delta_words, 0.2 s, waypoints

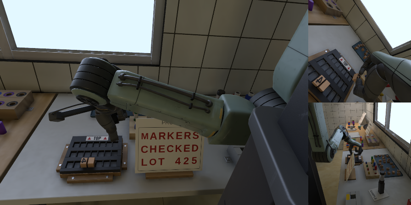R -88 388 426, 23 97 3, -22 2 97, 7, tips 22 37 129, 24 72 131, 8 53 76, -13 51 68. Base. Camera 470, 4 54 84, 100 -8 0

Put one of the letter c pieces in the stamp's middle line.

R right 5 down 10 near 25 tipnear 1 cw 9 close 7t500508497i501492496m500500501r500500500 B500500500
